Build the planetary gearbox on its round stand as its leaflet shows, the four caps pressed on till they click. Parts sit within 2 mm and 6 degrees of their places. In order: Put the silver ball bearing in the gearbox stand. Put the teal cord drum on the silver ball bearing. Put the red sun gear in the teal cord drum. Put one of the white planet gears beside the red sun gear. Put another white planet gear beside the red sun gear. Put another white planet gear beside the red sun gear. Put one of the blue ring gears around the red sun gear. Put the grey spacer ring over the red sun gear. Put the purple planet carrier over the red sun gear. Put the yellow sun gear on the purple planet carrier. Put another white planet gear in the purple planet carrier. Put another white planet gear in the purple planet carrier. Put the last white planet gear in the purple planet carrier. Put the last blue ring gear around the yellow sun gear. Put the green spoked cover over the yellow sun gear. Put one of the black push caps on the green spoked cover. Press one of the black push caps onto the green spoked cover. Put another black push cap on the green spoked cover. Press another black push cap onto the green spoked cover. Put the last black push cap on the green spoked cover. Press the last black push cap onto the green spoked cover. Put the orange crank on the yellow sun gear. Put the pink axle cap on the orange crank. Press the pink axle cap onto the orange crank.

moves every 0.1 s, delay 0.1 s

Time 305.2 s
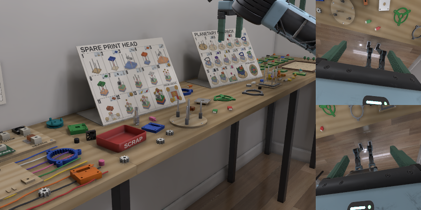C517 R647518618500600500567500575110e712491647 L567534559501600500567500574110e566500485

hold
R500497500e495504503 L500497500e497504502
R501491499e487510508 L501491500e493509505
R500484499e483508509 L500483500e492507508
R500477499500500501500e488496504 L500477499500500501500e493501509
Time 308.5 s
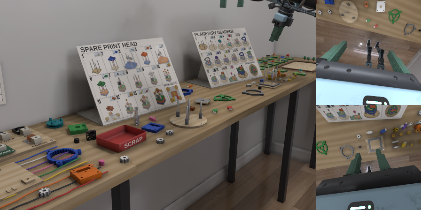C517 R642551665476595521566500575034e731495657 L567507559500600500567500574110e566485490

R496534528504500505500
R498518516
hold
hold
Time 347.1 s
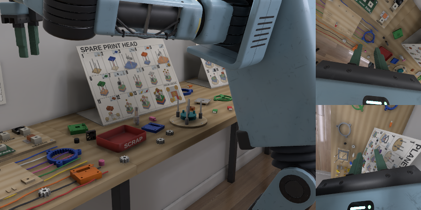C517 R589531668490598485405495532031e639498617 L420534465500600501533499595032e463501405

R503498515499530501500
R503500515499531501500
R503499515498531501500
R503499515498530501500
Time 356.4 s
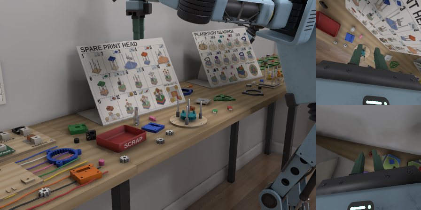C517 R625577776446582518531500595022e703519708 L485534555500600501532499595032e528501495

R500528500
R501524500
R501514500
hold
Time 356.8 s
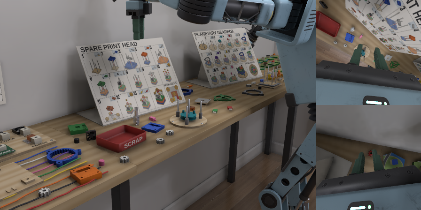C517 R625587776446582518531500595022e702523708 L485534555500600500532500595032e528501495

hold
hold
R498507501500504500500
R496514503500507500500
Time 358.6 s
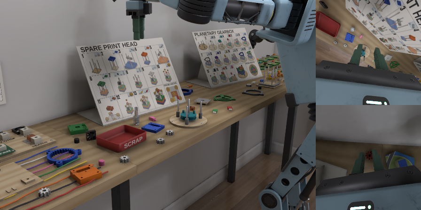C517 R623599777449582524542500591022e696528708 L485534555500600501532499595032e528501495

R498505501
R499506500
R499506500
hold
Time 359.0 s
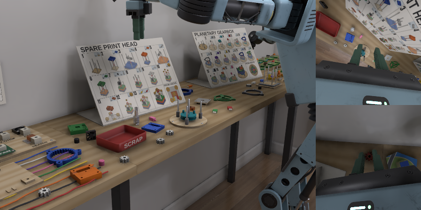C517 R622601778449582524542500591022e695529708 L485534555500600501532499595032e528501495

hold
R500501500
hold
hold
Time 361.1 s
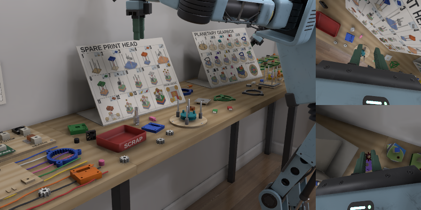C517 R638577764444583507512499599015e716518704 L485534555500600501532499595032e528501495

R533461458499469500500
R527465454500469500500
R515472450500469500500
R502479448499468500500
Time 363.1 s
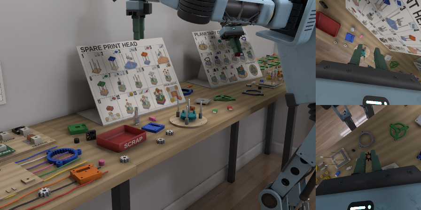C517 R597561651529582451413501451015e657520705 L485534555500600500532500595032e528501495

R469503455500475500500
R475503464500480501500
R486502479500489501500
R495500493
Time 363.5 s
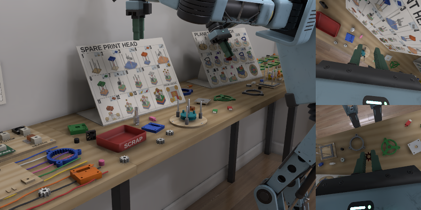C517 R584562634543582463434501425015e631520689 L485534554500600501532499595032e528501495

hold
hold
hold
B500502501
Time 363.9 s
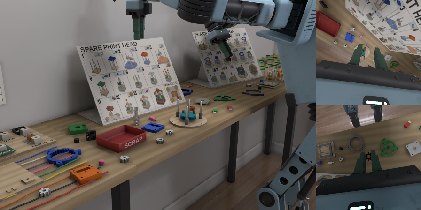C517 R584562633543582463435500424015e629520687 L485534555500600501532500595032e528501495

B499505503
B499509505
B499514507
B499518509
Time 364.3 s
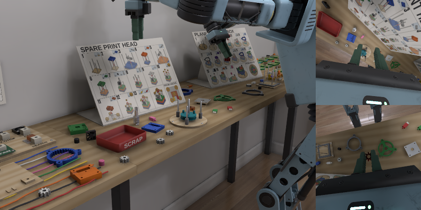C517 R582562630544582463435500424015e627520685 L484534551500600500531500595032e528501492

B498521510
B497523512
B497526514
B497529516
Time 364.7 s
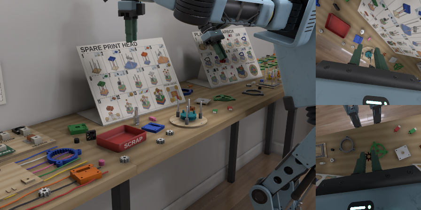C517 R574562620545582465438500421015e618520677 L479534538500600500528500596032e525501481

B497532517
B496534517
B496535518
B496537519
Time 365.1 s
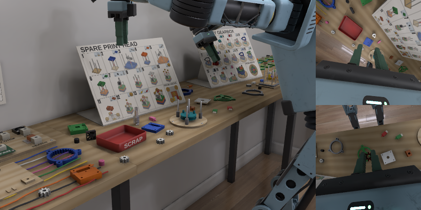C517 R564562605547582467442501418015e605520664 L472534517500600501523499597032e522501464

R501500500 B496538520
B496538520
B496538521
B496539521
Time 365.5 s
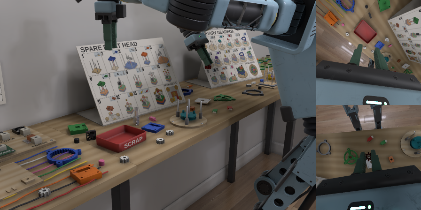C517 R553562586549582470447501415015e591520648 L467534493500600501517499599032e519501443

B496538520
B496537519
B496535518
B496534517
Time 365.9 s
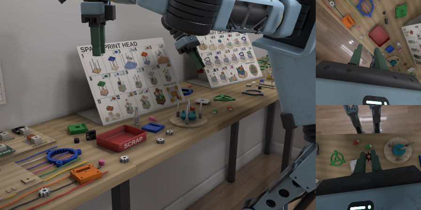C517 R542562566550582473452501412015e577520630 L462534468500600501511499599032e518501422

B496532517
R500500500 B497529516
B498526514
B498523512
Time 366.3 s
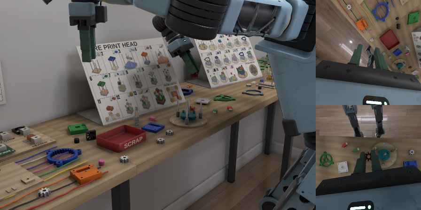C517 R535562549552582476457501410015e566520615 L460534448500600501506499600032e518501404

B498520510
B498517509
B498513507
B499510505
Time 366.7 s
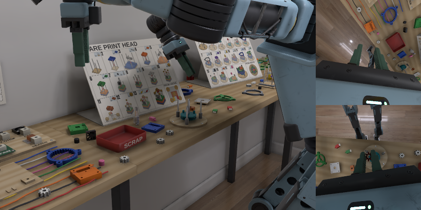C517 R531562539552582477460501409015e559520605 L459534435500600501503499600032e518501392

B500506503
hold
hold
hold
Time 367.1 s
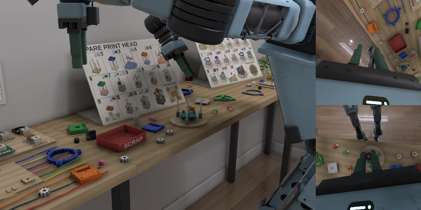C517 R530562537553582478460501408015e557520601 L459534432500600501502499600032e518501388

hold
hold
hold
hold
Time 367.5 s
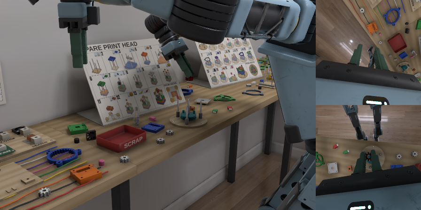C517 R530562537552582478460501408015e557520601 L459534432500600501502499600032e518501388

hold
R500514500
R499528500
R499534501
R499530501
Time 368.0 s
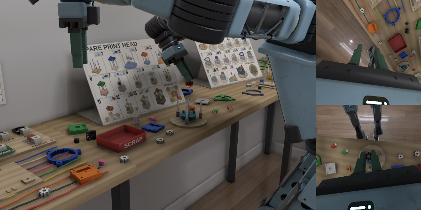C517 R530568537553582478460501408015e557523601 L459534432500600501502499600032e518501388

R500519501
R500507500
hold
hold
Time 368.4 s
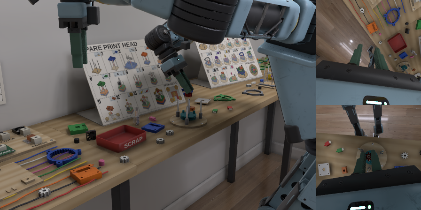C517 R530577537553582478460501408015e558527600 L459534432500600501502499600032e518501388

hold
R500502500
R500504501
R500506501
R501506501
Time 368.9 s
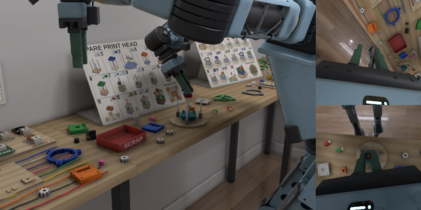C517 R530578537553582478460501408015e558528600 L459534432500600501502499600032e518501388

R501506501
R500506501
R500505501499500500500
hold
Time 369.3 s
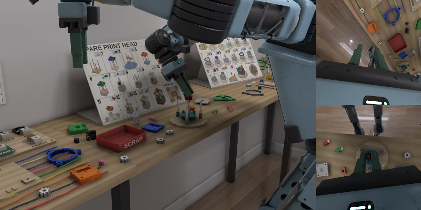C517 R530580538553582478460501408015e558529600 L459534432500600501502499600032e518501388

hold
R500500500
hold
R500505500
R499515500
R499524500
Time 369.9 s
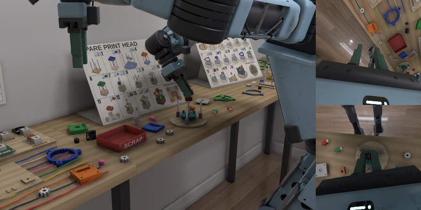C517 R530581538553582477460500408015e559530601 L459534432500600501502499600032e518501388

R499527500
R499523500
R499515500
R499508500
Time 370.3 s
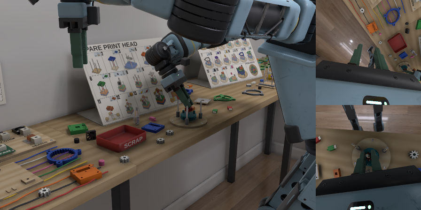C517 R530592538553582477460500408015e559535599 L459534432500600501502499600032e518501388

hold
hold
hold
hold
R500500500500500500510
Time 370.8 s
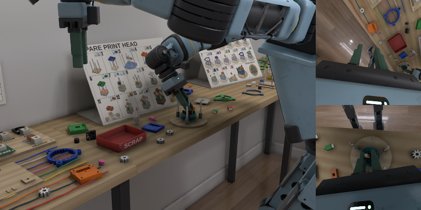C517 R530594538553582477460500408015e560536598 L459534432500600501502499600032e518501388

R500500500500500500508
hold
R500499500
R500497500
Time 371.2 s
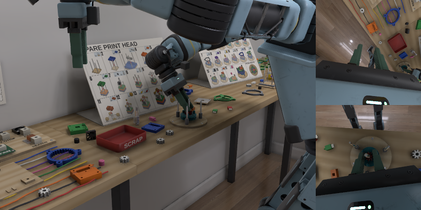C517 R530594538553582477460500408023e560536598 L459534432500600501502499600032e518501388

R500484500
R500470500
R500463500
R500466500
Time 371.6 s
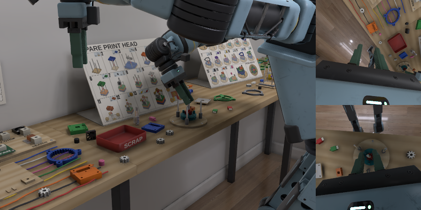C517 R530585538553582477460500408023e559532600 L459534432500600501502499600032e518501388

R500479500
R500493500
hold
hold
R504495510500492502500 L508509512500499500500
